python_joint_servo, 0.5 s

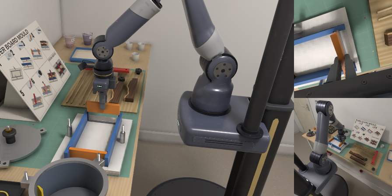R joints -9 37 99 0 44 11, 460 66 899, 0 0 -100, -3 -100 0, 11. Torso joints 523. Base. Camera 277 1021 1501, 2 -86 -50, -99 -7 8
arm.servo_j([-0.162, 0.647, 1.733, 0.001, 0.766, 0.192])
arm.gripper.move(0.011)
torso.move(0.523)
base.move(0.000, 0.000, 0.000)

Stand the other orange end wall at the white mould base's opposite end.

arm.servo_j([-0.162, 0.676, 1.739, -0.001, 0.724, 0.194])
arm.gripper.move(0.000)
